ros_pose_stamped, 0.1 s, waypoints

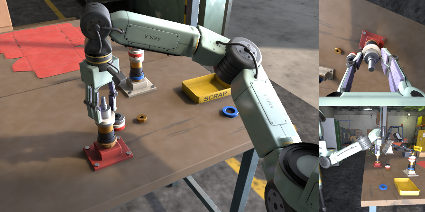R 745 38 166, 0 0 -100, 10 100 0, 49. Camera 214 524 687, 47 -66 -58, -80 -60 2
pose: {position: {x: 0.7446, y: 0.0380, z: 0.1658}, orientation: {x: 0.050, y: 0.999, z: -0.001, w: 0.001}}
gripper: {position: 0.0489}

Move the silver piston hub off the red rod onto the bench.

pose: {position: {x: 0.7446, y: 0.0380, z: 0.1657}, orientation: {x: 0.049, y: 0.999, z: -0.001, w: 0.000}}
gripper: {position: 0.0259}
